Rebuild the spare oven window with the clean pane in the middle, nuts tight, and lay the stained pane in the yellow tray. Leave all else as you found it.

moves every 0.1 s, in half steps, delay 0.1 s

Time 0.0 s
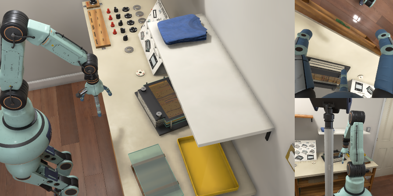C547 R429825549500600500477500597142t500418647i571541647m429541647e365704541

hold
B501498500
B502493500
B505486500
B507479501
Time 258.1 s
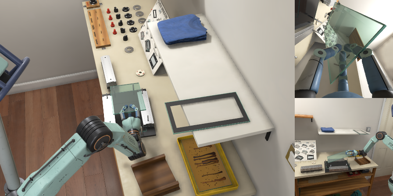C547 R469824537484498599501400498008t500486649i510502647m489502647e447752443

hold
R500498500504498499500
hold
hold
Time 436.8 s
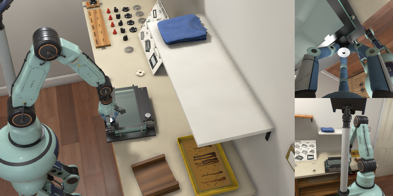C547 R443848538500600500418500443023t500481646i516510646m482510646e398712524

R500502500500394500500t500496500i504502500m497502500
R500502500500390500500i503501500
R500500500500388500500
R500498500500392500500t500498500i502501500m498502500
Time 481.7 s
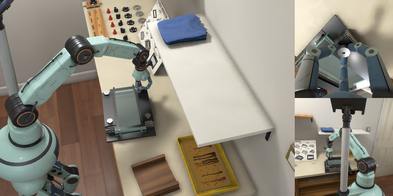C547 R484849595500600500538500407022t500481646i516509646m483510646e421744552

R500498498502610500500
R500498498500610500500
R500498500500602500500
R500498500500564500500
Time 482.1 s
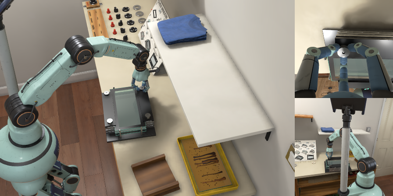C547 R484849595500600500458500409022t500481646i515509646m483509646e421744552

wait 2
R500498500500500500500
Rt500515493i480490489m519489489
Rt500505498i493496497m507496497
R500498500500490500500t500499500i501500500m499500500
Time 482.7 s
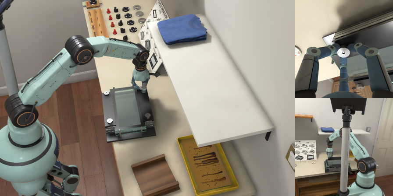C547 R484849595500600500434500425022t500481646i515510646m483509646e421744552

R498498500500452500500t500497500i503501500m498501500
R498500500500412500500t500495500i504502500m497502500
R500500500500394500500
R500500500500390500500t500498500
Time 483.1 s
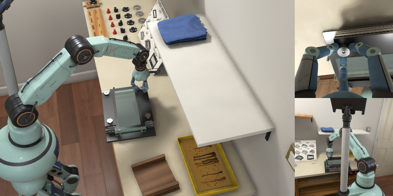C547 R484848595500600500463500407029t500477646i518512647m480510646e421743552

R500500500500390500500i503501500m499501500
R500500500500392500500t500499500m499501500
R500500500500392498500m499501500
R500500500500390498500m499501500
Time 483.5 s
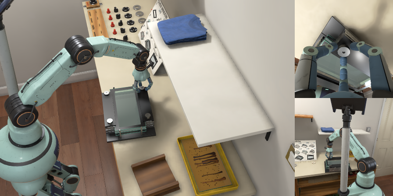C547 R484848595500600500543500410034t500475646i521513647m478512646e421744552

R500500500500390500500
R500500500500390500500i501500500
R500500500500390500500
R500500500498392500500
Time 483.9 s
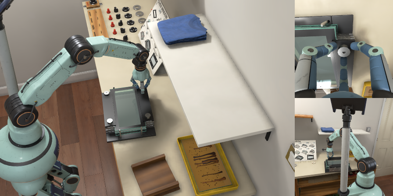C547 R484848595500600500592500461036t500474646i522513647m477513646e421743552

R500500500498390500500
R500500500500390500500t500499500
R500500500500392500500
R500500500500392500500
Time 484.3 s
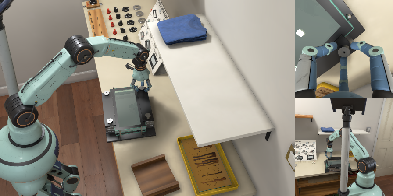C547 R484848595500600500586500551036t500474646i523513647m477513646e421743552

R500500500500390500500
R500500500500390500500
R500500500500392500500
R500500500500392498500
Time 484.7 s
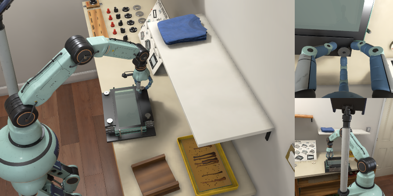C547 R484848595500600500520500598037t500473646i523513647m477513646e421744552

R500500500500394498500
R500500500500392500500
R500500500500390500500
R500500500500392498500
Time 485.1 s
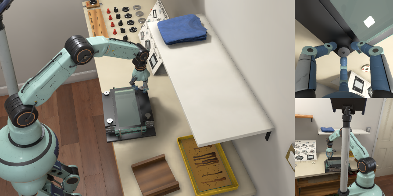C547 R484848595500600500442500582037t500473646i523513647m477513646e421744552

R500500500500392498500
R500500500498390500500
R500500500498390500500
R500500500500400500500
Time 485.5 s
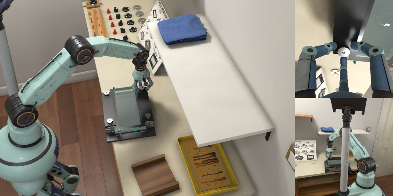C547 R484848595500600500401500512037t500473646i523513647m477513646e421744552

R500500500500436500500
R500500500500478500500
hold
hold
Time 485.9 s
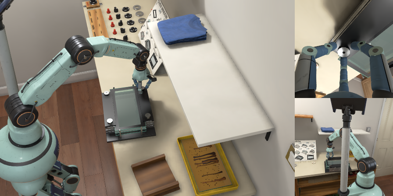C547 R484848595500600499407500464037t500473646i523513647m477513646e421744552

R500500500500502500500t500504500i495498500m504498500
hold
R500500500500502500500t500504500i495498500
R500500500500510500500t500504500i495497500m504498500
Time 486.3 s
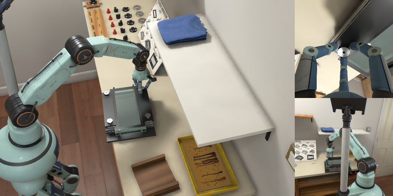C547 R484848595500600500406500465031t500476646i520512647m480511646e421744552

R500500500500548500500t500504500i496497500m504498500
R500500500500588500500t500504500i500500499m501499500
R500502500500606500500t500504499i493497497m505496498
R500502500500608500500t500511495i483491491m515490492
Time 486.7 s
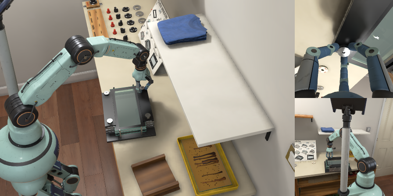C547 R484848595500600500400500499026t500479647i518510647m482511647e421744552

R500502500500608500500t500519490i474486484m524485485
R500500500500610500500t500520489i473486482m525485483
R500500500500608500500
R500500500500610500500i474486483
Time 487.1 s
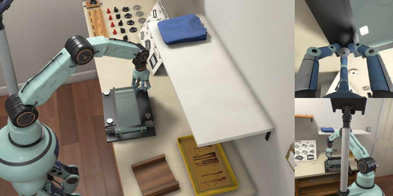C547 R484849595500600500424500565022t500481646i516509646m483510646e421744552

R500500500502610500500
R500500500502610500500
R500500500500608500500
R500500500500610502500
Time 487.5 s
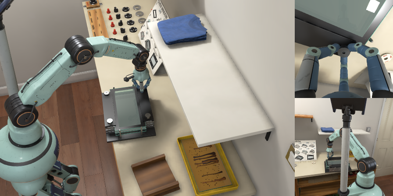C547 R484849595500600500507500600022t500481646i516509646m483510646e421743552

R500498500500608502500
R500498500500608500500
R500500500500608500500
R500498500500608500500
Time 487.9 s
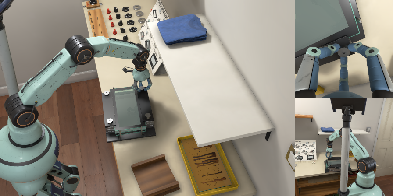C547 R484849595500600500578500562022t500481646i516509646m483510646e421744552

R500498500500610500500
R500500498500610500500
R500498498502608500500
R500498498502608500500
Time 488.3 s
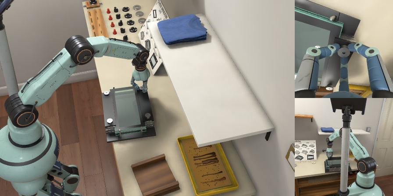C547 R484849595500600500599500485022t500481646i516509646m484510646e421744552

R500498500500608500500
R500498500500610500500
R500498500500610500500
R500498498500610500500
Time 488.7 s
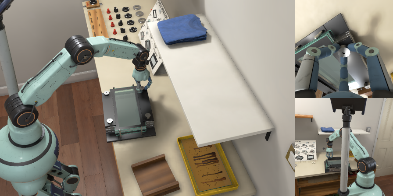C547 R484849595500600500556500417022t500481646i516509646m484510646e421744552

R500498498500610500500
R500498500500608500500
R500498500500608500500
R500498500500604500500i474487484
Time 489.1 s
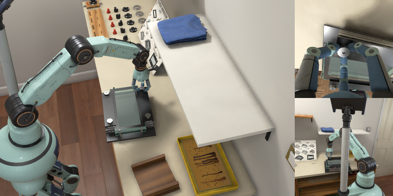C547 R484849595500600499478500403022t500481646i516509646m483510646e421744552

R500498500500562500500
R500498500500522500500
Rt500517491i477488486m522486486
Rt500513494i481491490m517489490
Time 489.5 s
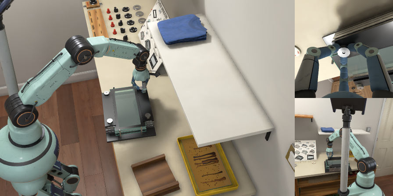C547 R484849595500600499434499425022t500481646i516509646m483510646e421744552

hold
hold
R498498500
hold
hold
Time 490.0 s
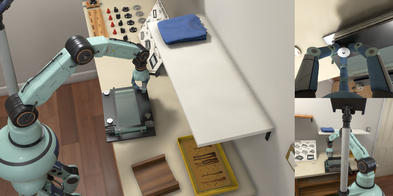C547 R484849595500600499434499425022t500481646i516510646m483510646e421744552

R498496500500498500500t500507497i490495495m510494495
R500496500500490500500t500500499i499500500m501500500
R500498500500454500500t500498500i502501500m498501500
R498498500500414500500t500496500i503502500m497502500
R498498500500394500500t500496500i504501499m497503499
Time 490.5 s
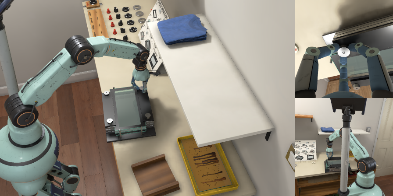C547 R484849595500600499446499416026t500479646i517511647m481510647e421744552

R500500500500390500500
R502500500500392500500i503501500m498501500
R502500500500392500500t500499500
R500500500500390500500m499501501
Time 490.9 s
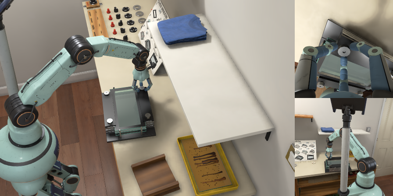C547 R484848595500600499524499403033t500475646i521513646m478512646e421744552

R500500500500392500500t500499500i501500500
R500500500500392500500i501500500
R500500500500392500500
R500500500500392500500t500499501
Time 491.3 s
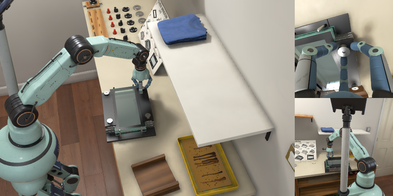C547 R484848595500600500588500452036t500474646i522513646m477513647e421743552

R500500500500390500500
R500500500500390500500
R500500500500390500500
R500500500500392500500
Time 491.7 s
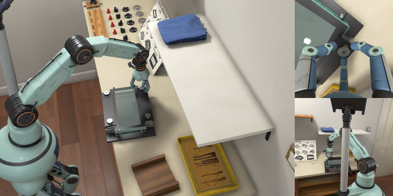C547 R484848595500600500597500523037t500473647i523513646m477513647e421743552

R500500500500390500500
R500500500500392498500
R500500500500392498500
R500500500498390500500
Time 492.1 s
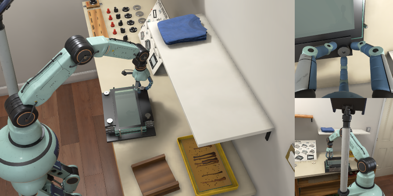C547 R484848595500600501540499592037t500473647i523513646m477513647e421743552

R500500500498390500500
R500500500500390500500
R500500500500392500500
R500500500500392498500
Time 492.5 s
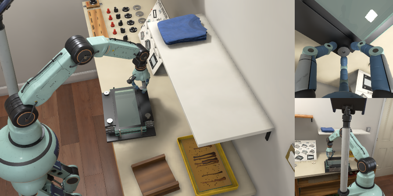C547 R484848595500600500469500595037t500473647i523513646m477513647e421744552

R500500500500390498500
R500500500500392500500
R500500500500392500500
R500500500500392500500
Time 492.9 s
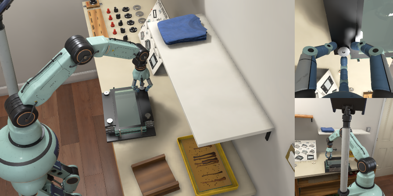C547 R484848595500600500405500532037t500473647i523513646m477513647e421744552

R500500500500398500500
R500500500500438500500
R500500500500476498500
hold
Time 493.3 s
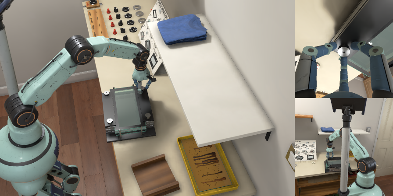C547 R484848595500600500405500468037t500473647i523513646m477513647e421744552

hold
R500500500500502500500t500506500i496498500m504497500
R500500500500504500500
Rt500506500i496498500m505497500
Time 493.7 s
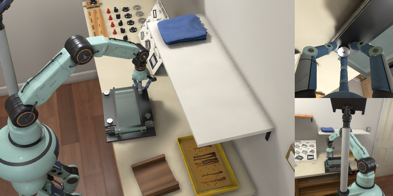C547 R484848595500600500407500464035t500475647i522513646m478513647e421743552

R500500500500510500500t500506500i496498500m505497500
R500500500500546502500t500501500i496498500m505497500
R500500500500586502500t500502499i500499500m501499499
R500502498500602500500t500510495i490494495m510493494
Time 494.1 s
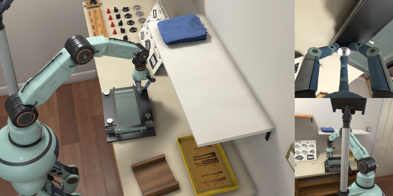C547 R484848595500600500402500480026t500479648i519511647m483511648e421744552

R500502498500606500500t500519491i480489488m520488487
R500500500500610500500t500524488i474486483m526484482
R500500500500608500500t500523488
R500500500500608500500
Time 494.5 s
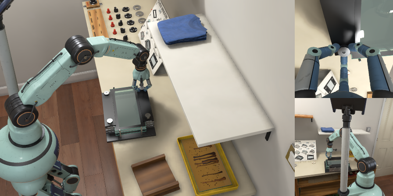C547 R484849595500600500417500556022t500481647i517510646m484510646e421744552

R500498500500608502500t500521489
R500498500500608502500
R500500500500606500500
R498498500500608500500
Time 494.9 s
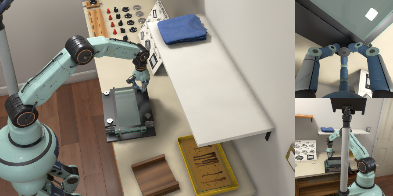C547 R484849595499600500484500599022t500482646i517510646m484510646e421744552

R500498500500608500500
R500500500502606500500
R500498500502606500500
R500498500500608500500
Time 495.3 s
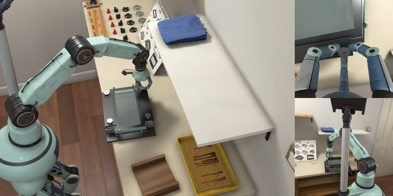C547 R484849595500600500561500580022t500482646i517510646m484510646e421744552

R500498500500608500500t500519490i477488486m522484486
R500498500500608500500t500515493i481491490m517486490
R500498500502608500500i481492490
R500498502502608500500t500518492i478491488m519484488
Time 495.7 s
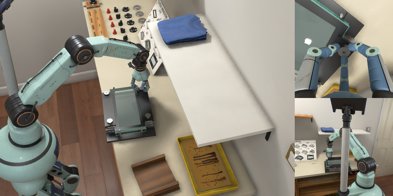C547 R484849595500600500599500511022t500481647i518509646m485511646e421744552

R500500502500608500500t500520489i474491485m520482485
R502500500500610500500t500522488i471492483m522478482
R502498500500608500500i471495484m520475482
R502498500500608500500i470497484m519474483
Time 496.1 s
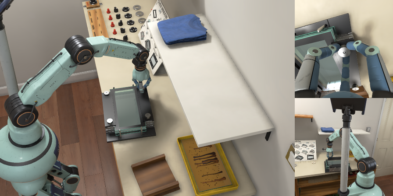C547 R483849595500600500576500435022t500482646i519504645m487515646e421744552

R501498498500602500500i469499484m517472483
R497498497500564500500i472503487m515469483
Ri472506488m514466483
Rt501521488i472508487m513465482
